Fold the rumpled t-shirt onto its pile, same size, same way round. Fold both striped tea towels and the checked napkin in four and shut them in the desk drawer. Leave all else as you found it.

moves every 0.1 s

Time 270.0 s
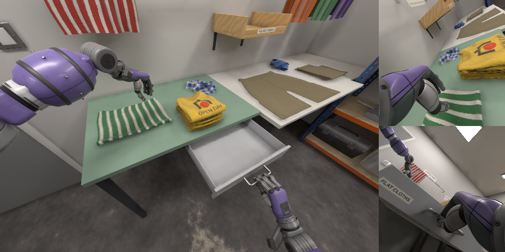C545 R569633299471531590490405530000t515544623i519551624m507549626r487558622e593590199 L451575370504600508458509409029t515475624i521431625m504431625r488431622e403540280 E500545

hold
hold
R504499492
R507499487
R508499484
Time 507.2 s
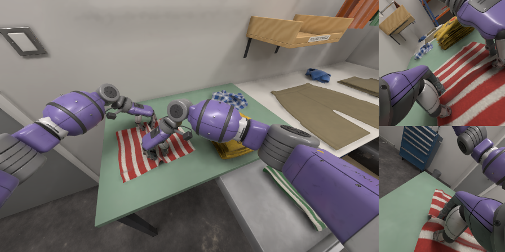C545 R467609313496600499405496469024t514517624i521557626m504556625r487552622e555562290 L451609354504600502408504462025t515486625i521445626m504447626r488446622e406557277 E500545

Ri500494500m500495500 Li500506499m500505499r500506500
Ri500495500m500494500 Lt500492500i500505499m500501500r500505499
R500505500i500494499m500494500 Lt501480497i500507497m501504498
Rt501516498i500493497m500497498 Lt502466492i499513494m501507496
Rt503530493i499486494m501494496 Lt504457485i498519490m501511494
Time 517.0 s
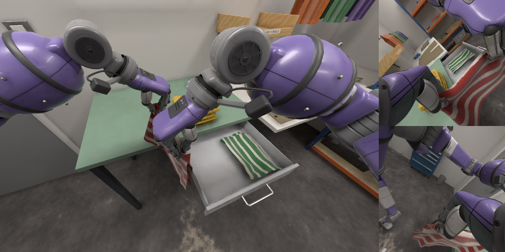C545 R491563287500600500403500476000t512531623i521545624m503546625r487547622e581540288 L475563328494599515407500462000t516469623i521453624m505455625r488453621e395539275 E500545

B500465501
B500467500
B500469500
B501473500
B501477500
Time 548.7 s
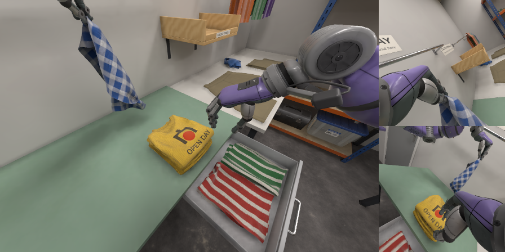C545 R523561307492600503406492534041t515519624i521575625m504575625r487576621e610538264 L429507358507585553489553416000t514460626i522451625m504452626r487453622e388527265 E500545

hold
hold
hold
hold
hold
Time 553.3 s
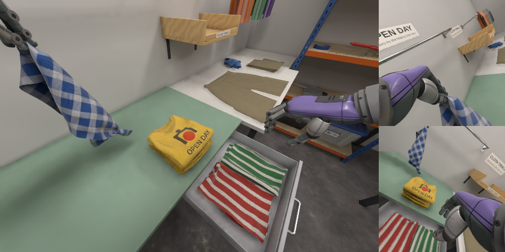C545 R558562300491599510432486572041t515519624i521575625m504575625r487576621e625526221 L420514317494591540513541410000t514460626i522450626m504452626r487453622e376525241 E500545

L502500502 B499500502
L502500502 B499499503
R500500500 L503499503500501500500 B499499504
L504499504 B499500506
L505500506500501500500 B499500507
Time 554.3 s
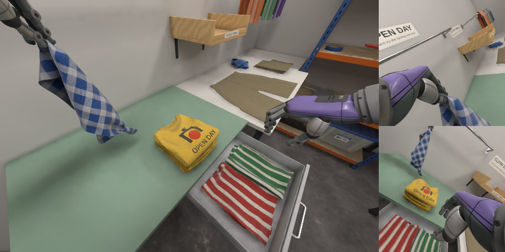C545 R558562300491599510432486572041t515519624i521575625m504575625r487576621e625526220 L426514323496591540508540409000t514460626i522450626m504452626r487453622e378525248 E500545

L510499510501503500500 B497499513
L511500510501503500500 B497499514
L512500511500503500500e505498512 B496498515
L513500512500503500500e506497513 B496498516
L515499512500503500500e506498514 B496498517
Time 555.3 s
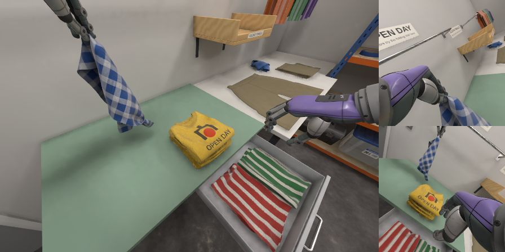C545 R558562300491599510432486572041t515519624i521575625m504575625r487576621e625526220 L441513335501591540496540409000t514460626i522450626m504452626r487453622e386524263 E500545

L519500514501504499500 B495498521
L520500514500505499500 B495498522
L520499513500505500500 B495498523
L521500514500505500500 B495498524
L521500513501504500500 B495498524
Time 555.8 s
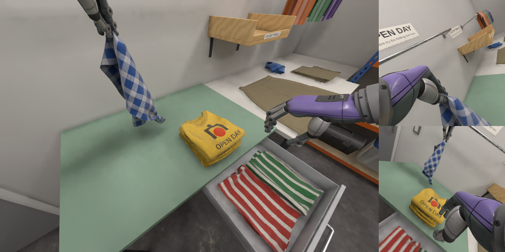C545 R558562300491599510432486572041t515519624i521575625m504575625r487576621e625526220 L452513343505591540489541409000t514460626i522450626m504452626r487453622e393524272 E500545

L522500513501505500500 B495498524
L523500513500505500500 B494497525
L524500513500505500500 B494497525
L525500513500505500500 B494497526
L524500512500505500500e515495512 B495498525
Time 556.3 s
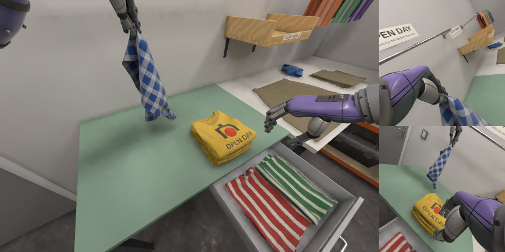C545 R558562300491599510432486572041t515519624i521575625m504575625r487576621e625526220 L464513350509591540480541411000t514460626i522450626m504452626r487453622e401524280 E500545

L524500512500505500500 B495498525
L525500511501505500500 B494498526
L526500510501505500500 B494498526
L526500509500505499500 B494497526
L525500510500506499500 B495497526
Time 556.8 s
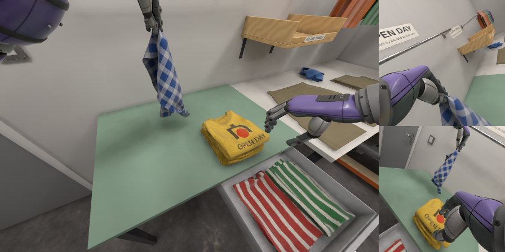C545 R558562300491599510432486572041t515519624i521575625m504575625r487576621e625526221 L477513355512591539473541413000t514460626i522450626m504452626r487453622e410522285 E500545

L525500510500506500500 B495498525
L525500509500505500500 B495498525
L525500508501505500500 B494498525
L525500507501505500500 B494498525
L526500507500505500500 B494498525
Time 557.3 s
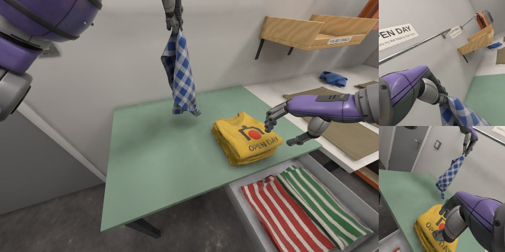C545 R558562300491599510432486572041t515519624i521575625m504575625r487576621e625527220 L492513360516591537463541416000t514460626i522450626m504452626r487453622e420522291 E500545

L525500507500504500500 B495497524
L524500506500504500500 B495497523
L524500505500505500500e516495505 B495498522
L523500504501505499500 B495498522
L522500504501504499500 B495498522
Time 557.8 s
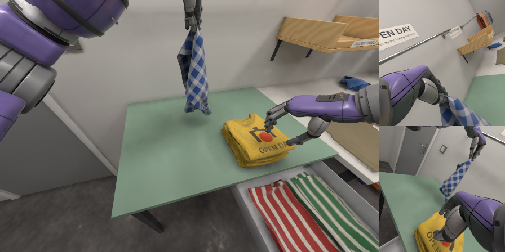C545 R558562300491599510432486572041t515519624i521575625m504575625r487576621e625526220 L504513363520591536457541420000t514460626i522450626m504452626r487453622e429520294 E500545

L522500504500504500500 B496498521
L523499503500504500500 B496498520
L520500503500504500500 B496498520
L519500503500504500500 B496499519
L518500502500503500500 B496499518
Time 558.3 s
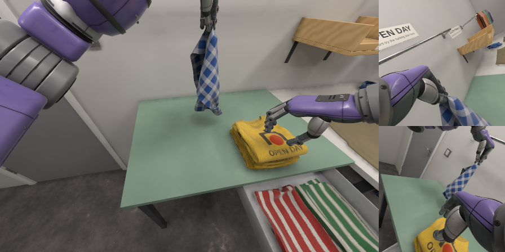C545 R558562300491599510432486572041t515519624i521575625m504575625r487576621e625526220 L515513364522591534451541423000t514460626i522450626m504452626r487453622e438519296 E500545

L518500502500503500500 B496498517
L517500502500503500500 B496498516
L517500501501503500500 B496499515
L515500500501503500500 B497499514
L513500501500503500500 B497499513
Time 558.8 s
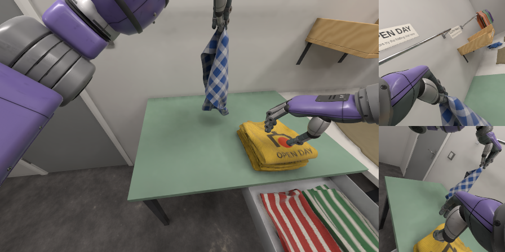C545 R558562300491599510432486572041t515519624i521575625m504575625r487576621e625526221 L524513365524591533446541426000t514460626i522450626m504452626r487453622e445518296 E500545

L513500501 B498499512
L512500500500502500500 B498499511
L510500500500502500500 B498499510
L509500500500502499500 B498499509
L508499500 B498499508
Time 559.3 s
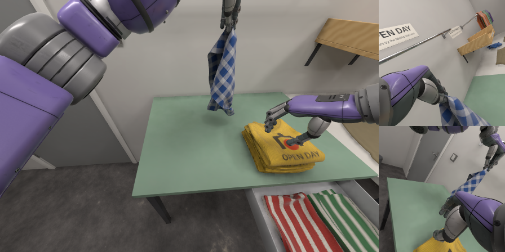C545 R558562300491599510432486572041t515519624i521575625m504575625r487576621e625526221 L530513365526591532444541428000t514460626i522450626m504452626r487453622e450518296 E500545

L507500500500501500500 B498499506
L505500500 B499500505
L504500500500501500500 B499500504
L503500501 B499500503
hold
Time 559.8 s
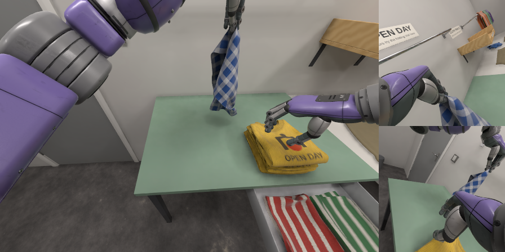C545 R558562300491599510432486572041t515519624i521575625m504575625r487576621e625526221 L532513365526591531443541429000t514460626i522450626m504452626r487453622e453517296 E500545

hold
hold
hold
L500500500
hold
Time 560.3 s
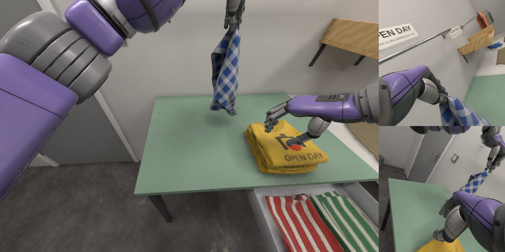C545 R558562300491599510432486572041t515519624i521575625m504575625r487576621e625526221 L532513365526591532443541429000t514460626i522450626m504452626r487453622e453517296 E500545

hold
hold
hold
hold
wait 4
L495500496500499500500
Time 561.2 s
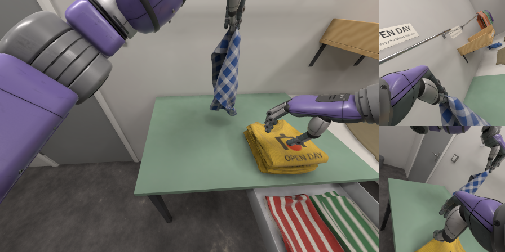C545 R558562300491599510432486572041t515519624i521575625m504575625r487576621e625526221 L532513365526591532443541429000t514460626i522450626m504452626r487453622e453517296 E500545

L489500492500497500500
L483500487500495500500
L479500483499494501500
L477500481499494501500
L477501480499493501500
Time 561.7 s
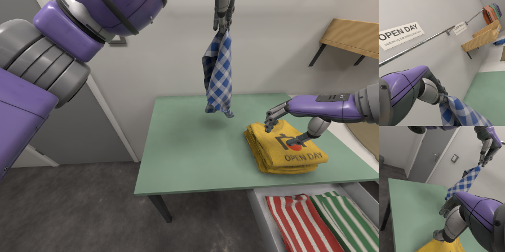C545 R558562300491599510432486572041t515519624i521575625m504575625r487576621e625526221 L522513357522592534450540423000t514460626i522450626m504452626r487453622e442519296 E500545

L477501480499493500500
L478501480499493500500
L478500479499493501500
L479501478498493501500
L479501478498493501500e480495494
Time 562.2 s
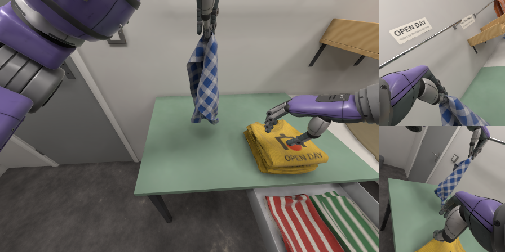C545 R558562300491599510432486572041t515519624i521575625m504575625r487576621e625526221 L510514346517592535460539417000t515460626i522450626m504452626r487453622e431520294 E500545

L480501479499494501500e482495494
L480500478499494501500
L481502478499493501500
L481502477499492500500
L482504477499493500500
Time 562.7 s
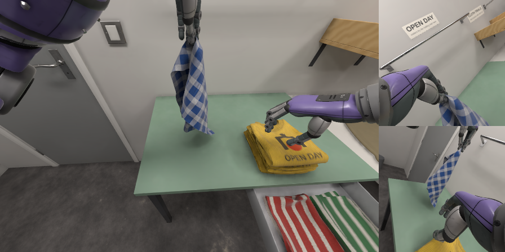C545 R558562300491599510432486572041t515519624i521575625m504575625r487576621e625526221 L500515334512592536471538412000t515460626i522450626m504452626r487453622e422519291 E500545

L483505476499493500500
L483507477499493501500
L484508476500492501500e488495494
L484508476500493500500e484486489
L485508475500493500500e482479486
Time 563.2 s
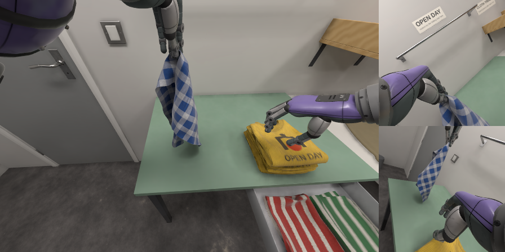C545 R558562300491599510432486572041t515519624i521575625m504575625r487576621e625526221 L491519321508592537483538409000t515460626i522450626m504452626r487453622e415517287 E500545

L486509476499493500500e483477485
L489508481499494500500e488480487
L493506486499496501500e493483490
L496503493
hold
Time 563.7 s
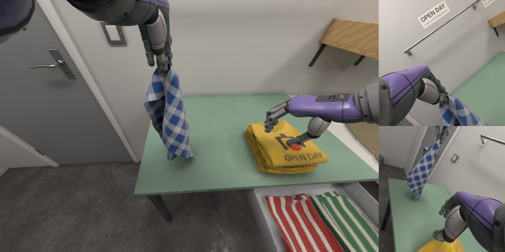C545 R558562300491599510432486572041t515519624i521575625m504575625r487576621e625526221 L486522313504593537490538408000t515460626i522450626m504452626r487453622e409508281 E500545

L500500500
hold
hold
hold
hold
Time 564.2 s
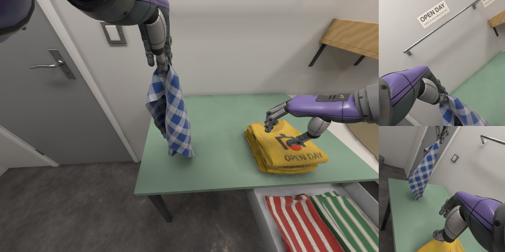C545 R558562300491599510432486572041t515519624i521575625m504575625r487576621e625526221 L486522313504593537489537408000t515460626i522450626m504452626r487453622e409508281 E500545

hold
hold
hold
hold
hold
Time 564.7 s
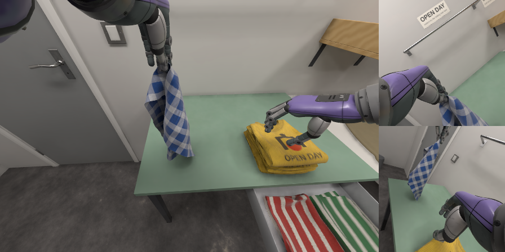C545 R558562300491599510432486572041t515519624i521575625m504575625r487576621e625526221 L486522313504593537489537408000t515460626i522450626m504452626r487453622e409508281 E500545

hold
hold
hold
hold
hold
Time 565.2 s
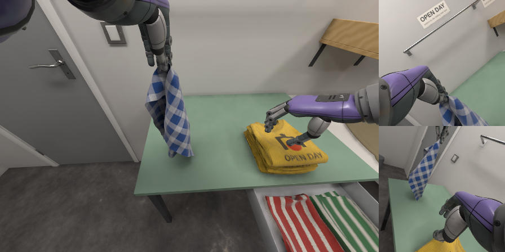C545 R558562300491599510432486572041t515519624i521575625m504575625r487576621e625526221 L486522313504593537489537408000t515460626i522450626m504452626r487453622e409508281 E500545

hold
hold
hold
hold
hold
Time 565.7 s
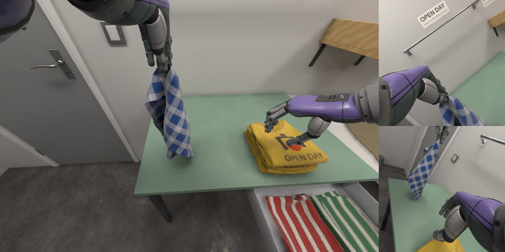C545 R558562300491599510432486572041t515519624i521575625m504575625r487576621e625526221 L486522313504593537489537408000t515460626i522450626m504452626r487453622e409508281 E500545

hold
hold
hold
hold
hold
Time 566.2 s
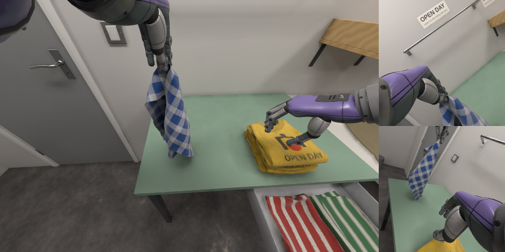C545 R558562300491599510432486572041t515519624i521575625m504575625r487576621e625526221 L486522313504593537489537408000t515460626i522450626m504452626r487453622e409508281 E500545

hold
hold
hold
hold
hold
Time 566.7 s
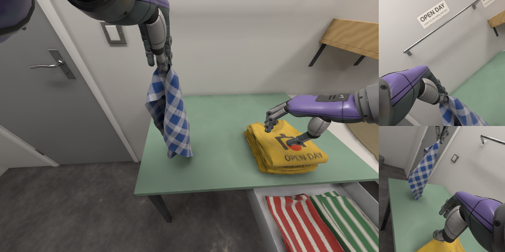C545 R558562300491599510432486572041t515519624i521575625m504575625r487576621e625526221 L486522313504593537489537408000t515460626i522450626m504452626r487453622e409508281 E500545

hold
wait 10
L500505503499500500500
L501511506
L501517511497500500500
L502521514496500500500
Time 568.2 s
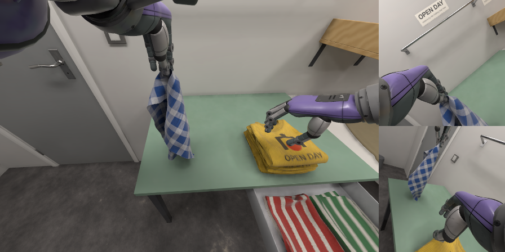C545 R558562300491599510432486572041t515519624i521575625m504575625r487576621e625526221 L487526316504594535489535407000t515460626i522450626m504452626r487453622e409511282 E500545

L502523515496500500500
L502523516497500500500
L502522517497499500500
L502522517497499501500e501509503
L503520518498500500500
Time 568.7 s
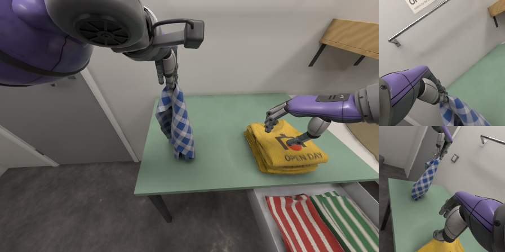C545 R558562300491599510432486572041t515519624i521575625m504575625r487576621e625526221 L488538324503596529490529405000t515460626i522450626m504452626r487453622e410517284 E500545

L503521519498500500500
L502520519498500500500
L502519519498500500500
L502520519498499500500
L502520519498499500500
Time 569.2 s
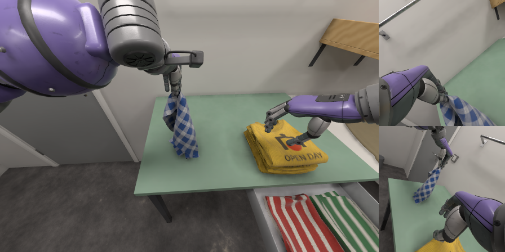C545 R558562300491599510432486572041t515519624i521575625m504575625r487576621e625526221 L489548333503597525490525404000t515460626i522449626m504452626r487453622e411524286 E500545

L503519520498500500500
L503518520498500501500
L502519520497500501500
L502519519e505507503
L502520519498499500500e505506503
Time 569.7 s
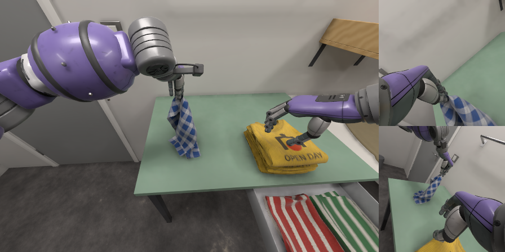C545 R558562300491599510432486572041t515519624i521575625m504575625r487576621e625526221 L490558344502598520490520403000t515460626i522449626m504452626r487453622e415529288 E500545

L503520519498499500500
L502520519498500500500
L502520519498500500500
L502521519
L502521518498499500500
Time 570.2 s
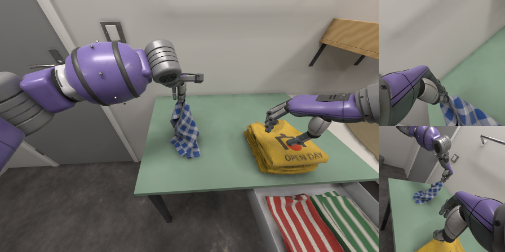C545 R558562300491599510432486572041t515519624i521575625m504575625r487576621e625526221 L491570355501599516491516402000t515460626i522449626m504452626r487453622e420533290 E500545

L502521517
L502521518499500500500
L503521518499500500500
L502520518498500500500e511505503
L502521518
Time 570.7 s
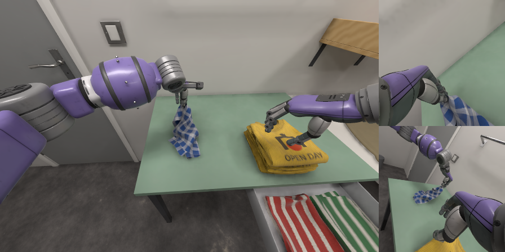C545 R558562300491599510432486572041t515519624i521575625m504575625r487576621e625526221 L493581364501599512491513401000t515460626i522449626m504452626r487453622e426538292 E500545

L502521518499499500500
L503522517499499500500
L502520517499500500500
L502521517498500500500
L502521517
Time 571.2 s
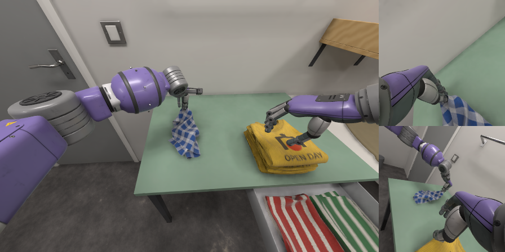C545 R558562300491599510432486572041t515519624i521575625m504575625r487576621e625526221 L493591372501600510491510401000t515460626i522449626m504452626r487453622e434543294 E500545

L502521517499499500500
L502520516499499500500
L502517514499500500500
L501513510
L500507506
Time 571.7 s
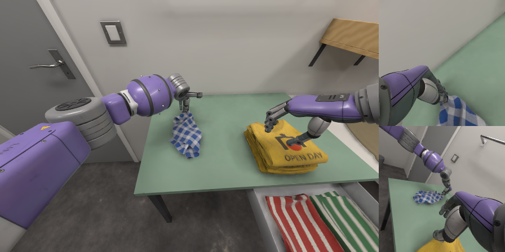C545 R558562300491599510432486572041t515519624i521575625m504575625r487576621e625526221 L495602381501600507492507401000t515460626i522449626m504452626r487453622e444547295 E500545

hold
hold
hold
L500502500
L500505500
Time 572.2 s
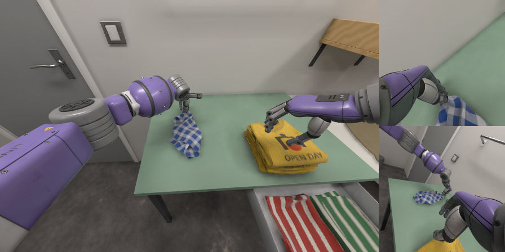C545 R558562300491599510432486572041t515519624i521575625m504575625r487576621e625526221 L495603381501600507492507401000t515460626i522449626m504452626r487453622e445548295 E500545

L500506500
L500506500
hold
L500502500
hold
hold
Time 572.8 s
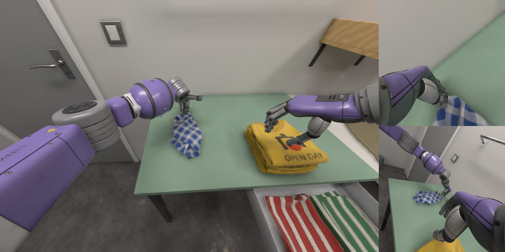C545 R558562300491599510432486572041t515519624i521575625m504575625r487576621e625526221 L495605381501600507492507401000t515460626i522449626m504452626r487453622e445549295 E500545

L501500502t505461480m501512493
L501500503t503474488i498512494m500503496r500493501
L500500504t501501497i499493499m500488500r499484501
L499500504t500521500i499483500m500475500r500475501
L500499504t500525499i499479500m501476500r500482500
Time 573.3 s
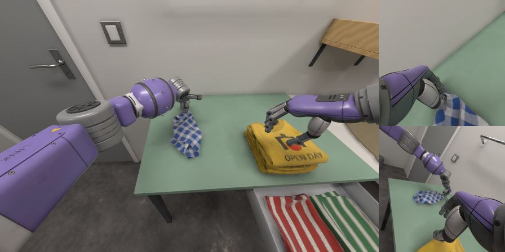C545 R558562300491599510432486572041t515519624i521575625m504575625r487576621e625526221 L495605383501600507492507401016t515468625i521439626m504435626r486434623e448549295 E500545

L501499504t500523500i500480499r502491499
L501500504t500509499i500490499r501493499
L500500504t500502500i500497500m500499500
hold
hold
